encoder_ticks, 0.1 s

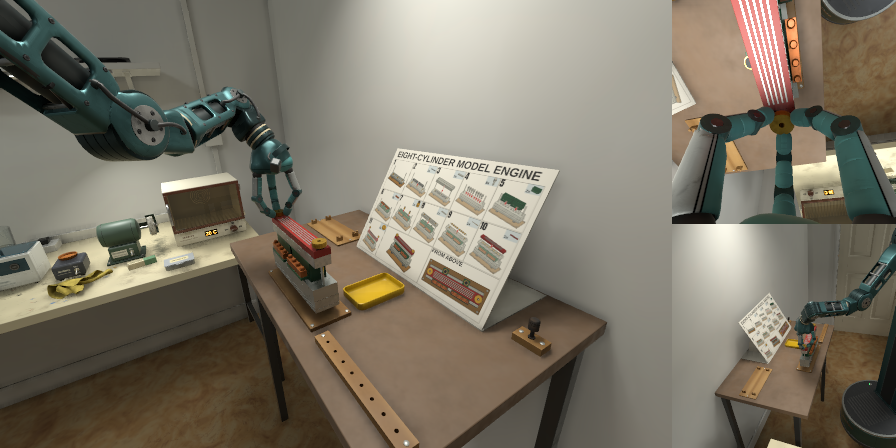R joints -7 37 64 -40 -96 -101, 590 -10 171, 0 0 -100, -19 98 0, 21, tips 0 -21 152, 15 8 151, -16 9 152. Torso joints 820. Base. Camera 18 -417 395, 85 38 -37, 39 -92 -7
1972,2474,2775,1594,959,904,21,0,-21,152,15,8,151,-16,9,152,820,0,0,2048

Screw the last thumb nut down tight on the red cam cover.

1979,2566,2598,1611,833,1193,6,0,2,140,-9,-6,135,10,-7,134,820,0,0,2048
